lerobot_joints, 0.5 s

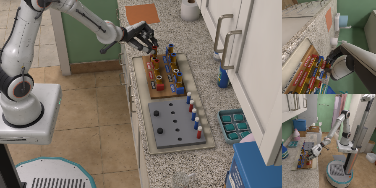R joints -43 22 121 20 -27 -68, 591 421 123, 79 -9 -61, 11 99 0, 17, tips 22 48 175, 34 86 178, 9 88 177, -15 61 80, -31 59 72. Torso joints 580. Camera 586 -1113 1352, -2 71 -71, 100 3 0
{"j1.pos": -43.4, "j2.pos": 21.8, "j3.pos": 120.6, "j4.pos": 20.3, "j5.pos": -27.5, "j6.pos": -67.5, "grip.pos": 13, "thumb_x.pos": 21.8, "thumb_y.pos": 48.2, "thumb_z.pos": 175.4, "index_x.pos": 33.9, "index_y.pos": 86.0, "index_z.pos": 177.6, "middle_x.pos": 8.6, "middle_y.pos": 87.9, "middle_z.pos": 177.2, "ring_x.pos": -14.5, "ring_y.pos": 60.7, "ring_z.pos": 79.7, "little_x.pos": -31.1, "little_y.pos": 59.3, "little_z.pos": 72.3, "t1.pos": 579.7}

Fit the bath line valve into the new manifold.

{"j1.pos": -43.2, "j2.pos": 22.5, "j3.pos": 121.0, "j4.pos": 19.7, "j5.pos": -28.6, "j6.pos": -66.4, "grip.pos": 2, "thumb_x.pos": 23.7, "thumb_y.pos": 66.7, "thumb_z.pos": 169.3, "index_x.pos": 31.8, "index_y.pos": 76.1, "index_z.pos": 174.5, "middle_x.pos": 8.5, "middle_y.pos": 79.7, "middle_z.pos": 174.0, "ring_x.pos": -14.8, "ring_y.pos": 60.8, "ring_z.pos": 79.6, "little_x.pos": -30.3, "little_y.pos": 59.1, "little_z.pos": 72.8, "t1.pos": 579.7}
